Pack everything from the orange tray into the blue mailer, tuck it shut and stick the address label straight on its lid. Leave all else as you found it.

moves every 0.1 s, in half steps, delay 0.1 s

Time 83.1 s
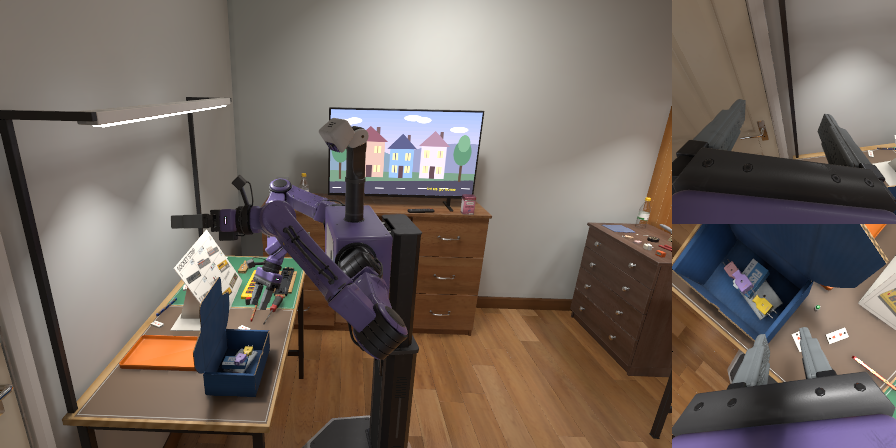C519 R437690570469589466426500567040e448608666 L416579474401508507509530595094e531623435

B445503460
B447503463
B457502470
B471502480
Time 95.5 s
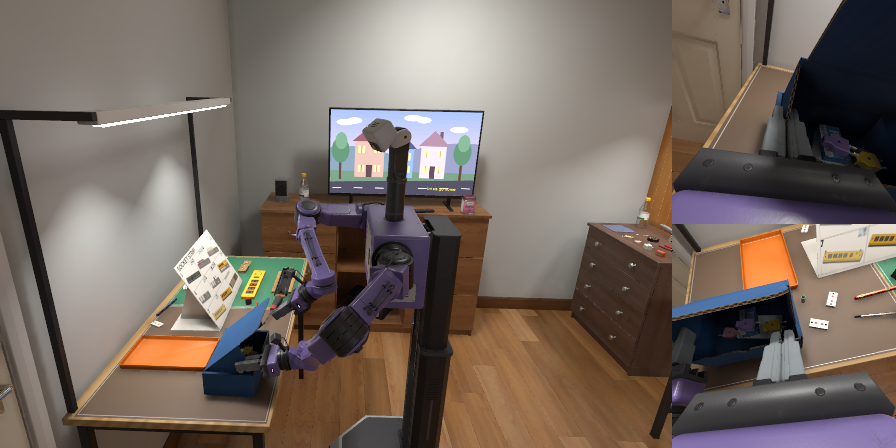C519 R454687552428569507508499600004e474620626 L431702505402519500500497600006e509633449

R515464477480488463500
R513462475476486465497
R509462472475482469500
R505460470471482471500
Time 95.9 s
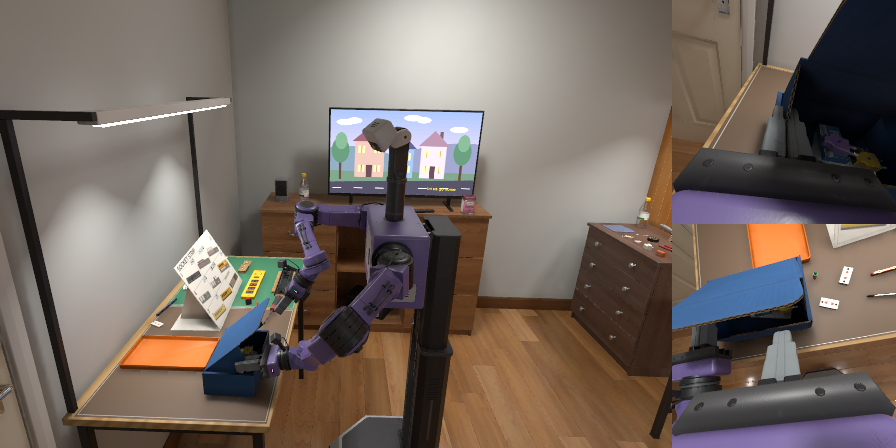C519 R456680547446584492501510599000e473624635 L431702505402519500500497600006e509633449

R499458468469480475500
R493456468467480477500
R482454465465480482500
R472454463465482486500
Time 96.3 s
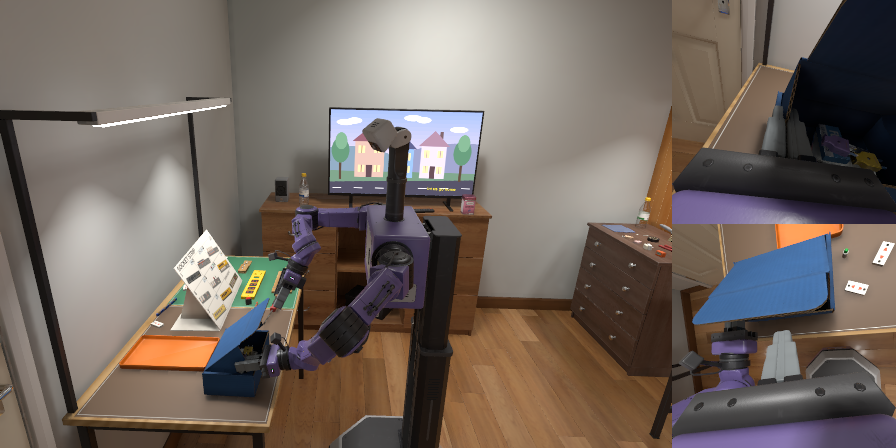C519 R456672542461587470492529595000e474631642 L431702505402519500500497600006e509633449

R466460466470484491500
R469468471476488495500
R479480481
R490490492494496498500
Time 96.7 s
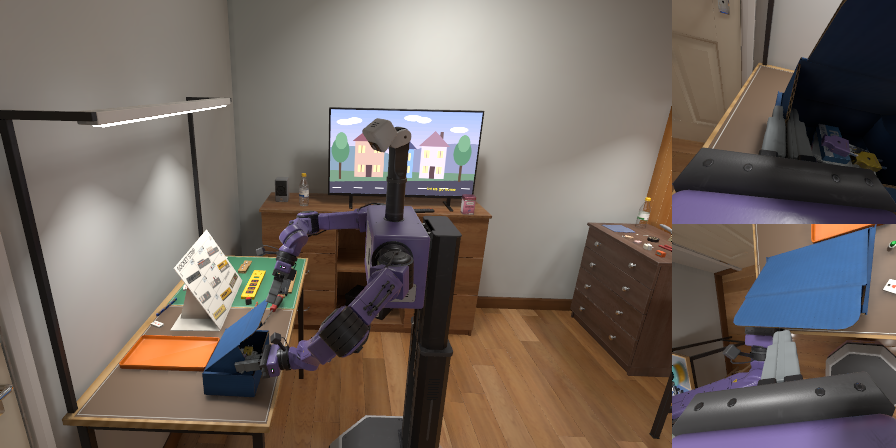C519 R451666536469583453487545588000e475635644 L431702505402519500500497600006e509633449

R498496498498498500500
hold
hold
R496512492500502498500
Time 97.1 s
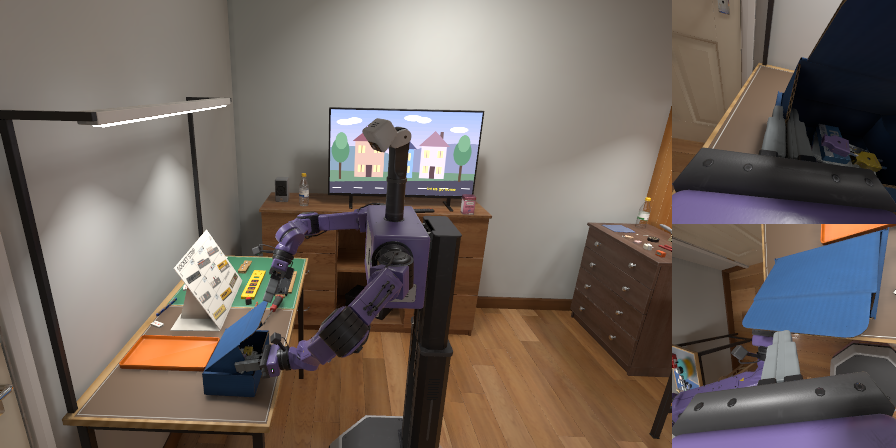C519 R450665535471582451485547587000e475636644 L431702505402519500500497600006e509633449

R489522484
R487528481
R491528482
R497524488
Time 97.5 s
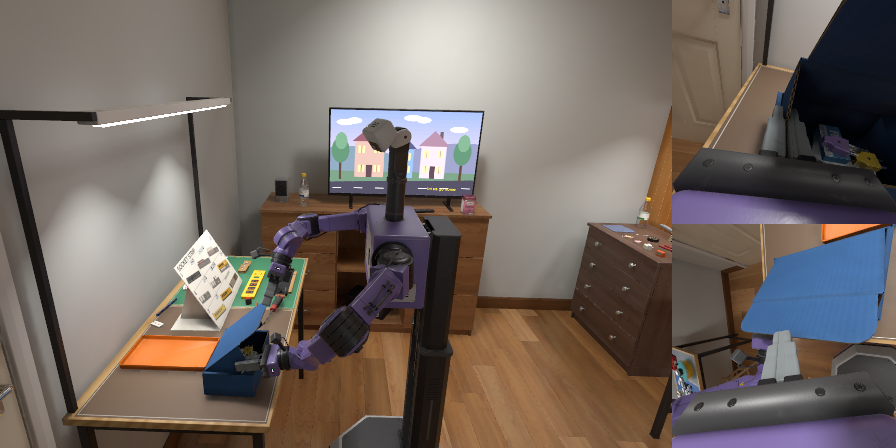C519 R448669533471582451487547587000e475638641 L431702505402519500500497600006e509633449

R506520494 L500498500500500500516
R506514498 L500498502
hold
hold
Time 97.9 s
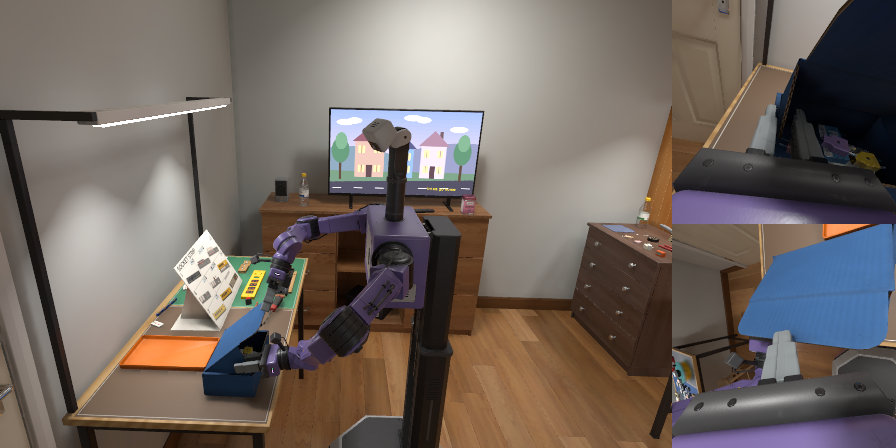C519 R448672532471582451486547587000e475640641 L431702505402520500500498600022e509633449

R500502498 L504500500
L524496499
L550490496500500500503
L567478483502500494500
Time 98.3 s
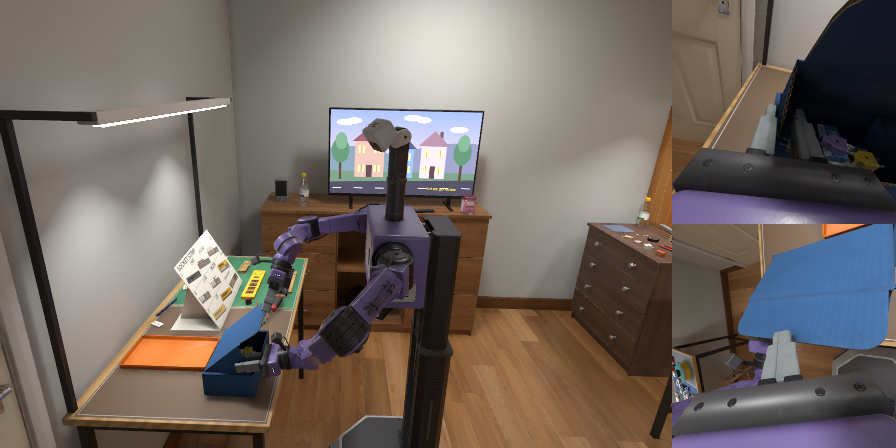C519 R449672531471582451487547587000e475640641 L433702506402519501500498600022e511633448

L567464467501502486511
L533452444503504474500
L499446432504506466510
L465448434506508462500
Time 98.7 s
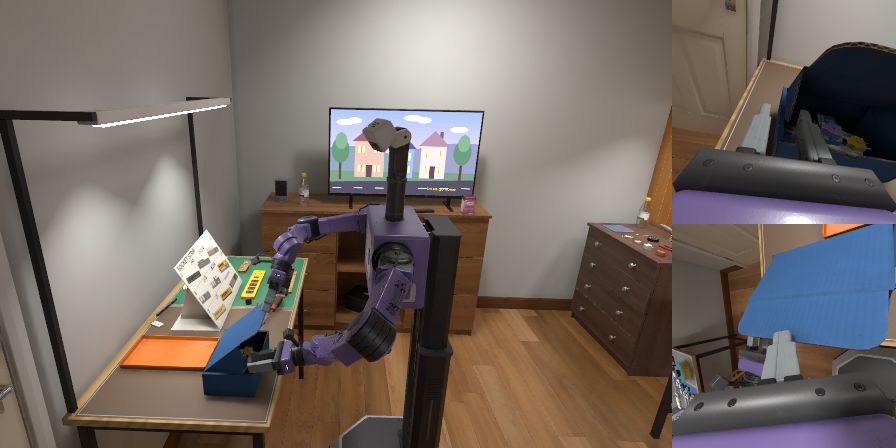C519 R449672531471582451486547587000e475640641 L442695498405530501501497600045e536630439

L447452442508510464511
L426462459508510464500
L409474478508508460510
L398492505508508458500
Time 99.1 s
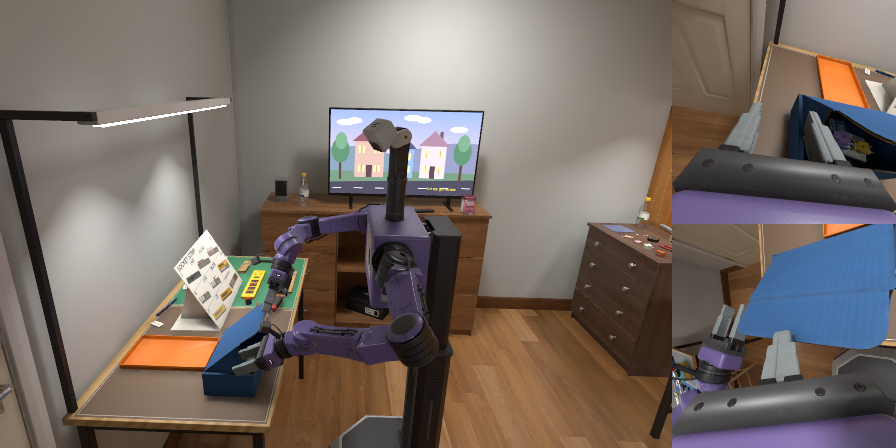C519 R449672531471582451486547587000e475640641 L432687488414551508505493600066e541629439

L395508531508510456504
L400524553508510456500e348454543
L409534568506508456500
L422546584506508456500
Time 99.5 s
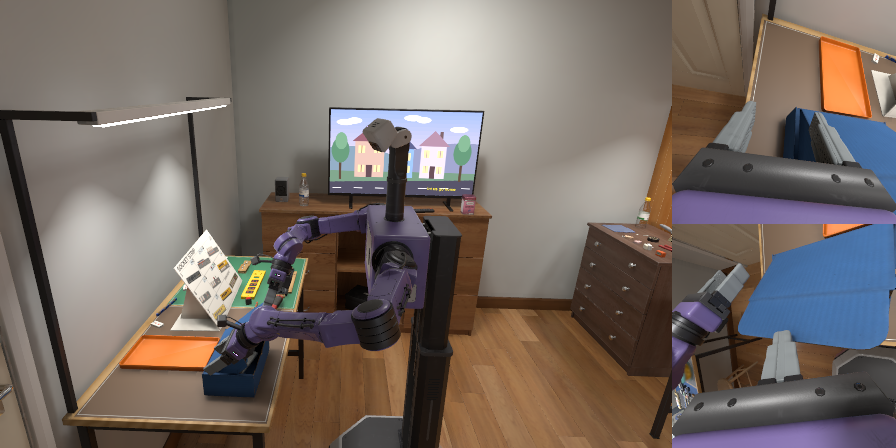C519 R449672531471582451487547587000e475639641 L414689494431571516508486599069e516621445

L434552591506508458500
L446558599506508458500
L459562602506508458500
L469564604506508456500
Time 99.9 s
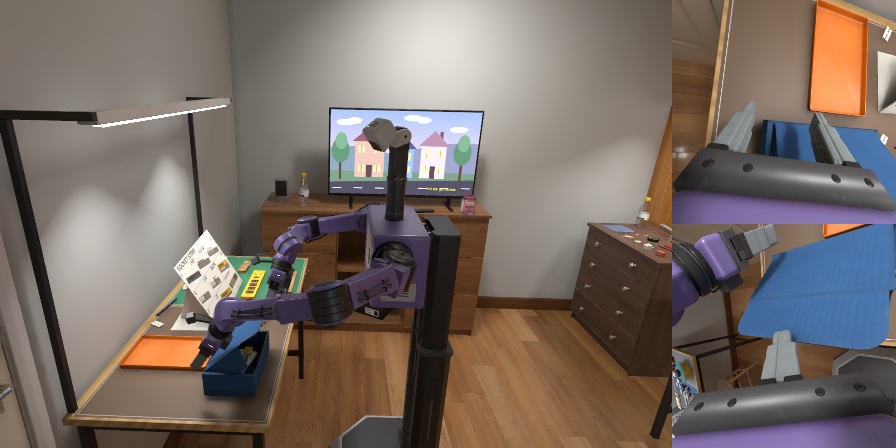C519 R449672531471582451487547587000e475639641 L402698510452585522509480598069e493619462

L475562605506508456500
L485558599504508462500
L492552584505506468500
L509542558503504478500
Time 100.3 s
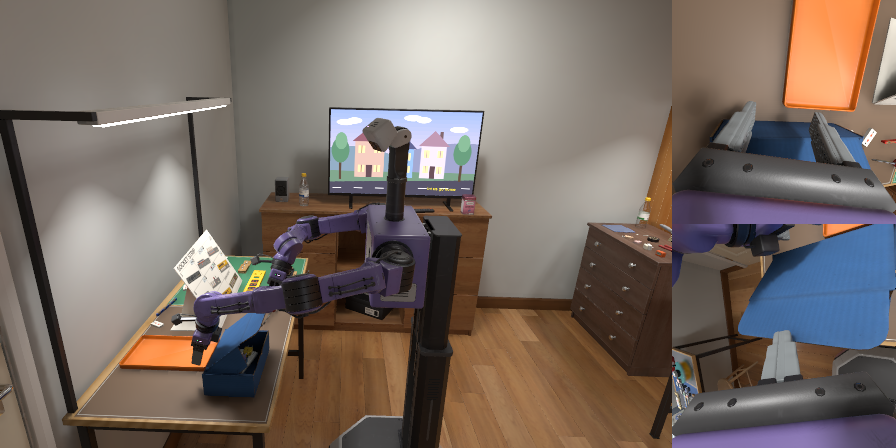C519 R449672531471582451487547587000e475639641 L398707527474593526508475596069e482625477

L523530529
R504512500500500506500 L526516509
R510528500501500512500
R514542499501500520500
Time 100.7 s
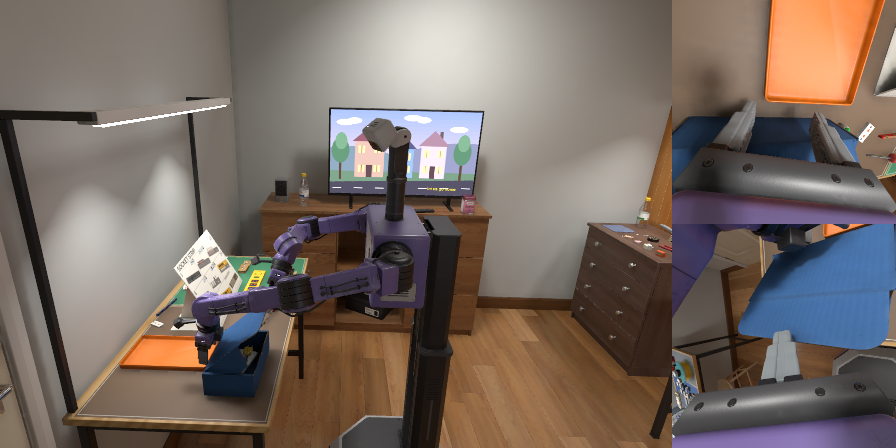C519 R449673531470582451486547587000e475640641 L401713534484595528508473596069e479629483

R514550499501502522500
R512552499501502526500
R510554500501502528500
R504554500501500530500
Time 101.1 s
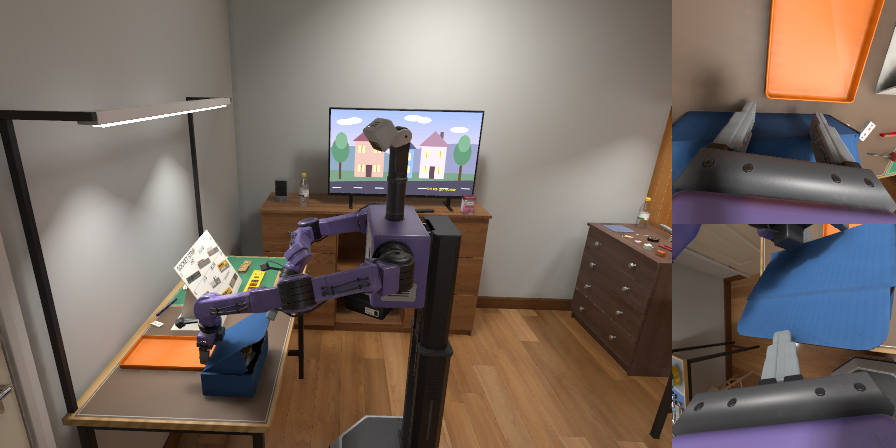C519 R453680531459577451480545587000e476643642 L401713534484595528508473596070e479629483

R500556502501500530500
R490556502501500530500
R482558503501502532500
R474554503501502528500 L502504500500500504500
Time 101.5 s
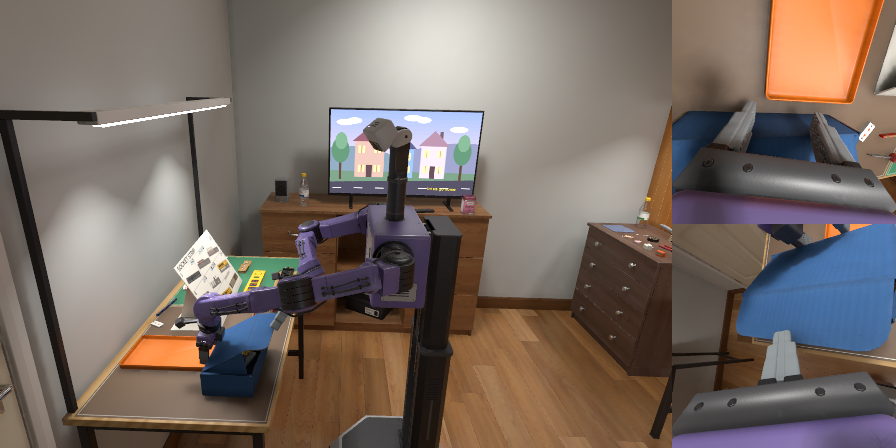C519 R455688531448570451473541587000e477646642 L401713534483595528508473596069e479629483

R472550501501502522500 L500504500501500512500
R466542502503500514500 L500502500501500520500
R458536502 L498502500501500524500
R452530502 L498500500501500526500
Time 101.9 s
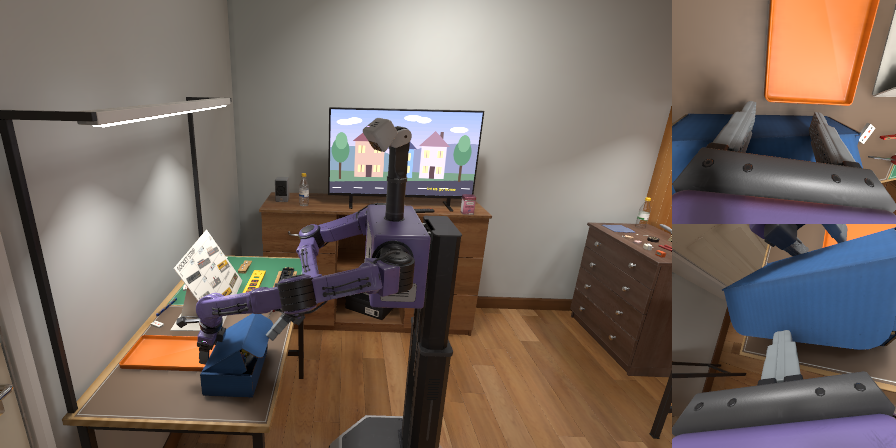C519 R450697531438562452467536587000e479651640 L400713534476593528510474596069e480628479

R450526502 L498500500501500526500
R462524504500502500500 L498498500501500530500
R480524503500502498500 L498496500501500532500
R496524502500502494500 L498496500502500534500
